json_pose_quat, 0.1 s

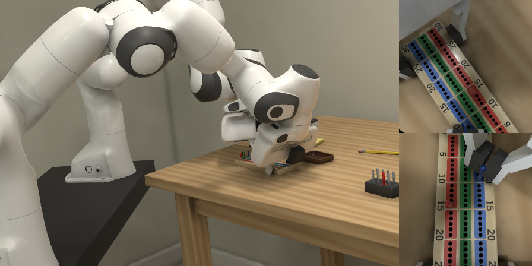R 600 58 15, -30 31 -90, 71 70 1, 55. L 547 137 38, 6 -34 -94, -99 -17 0, 3. Camera 678 -1610 501, -16 96 -22, 98 14 -11
{"right": {"position": [0.600, 0.058, 0.015], "rotation": [0.203, -0.376, -0.900, -0.089], "gripper": 0.055}, "left": {"position": [0.547, 0.137, 0.038], "rotation": [0.115, 0.752, -0.635, 0.134], "gripper": 0.003}}

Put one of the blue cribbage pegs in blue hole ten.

{"right": {"position": [0.597, 0.056, 0.005], "rotation": [0.206, -0.376, -0.899, -0.087], "gripper": 0.045}, "left": {"position": [0.546, 0.137, 0.029], "rotation": [0.114, 0.752, -0.635, 0.133], "gripper": 0.000}}
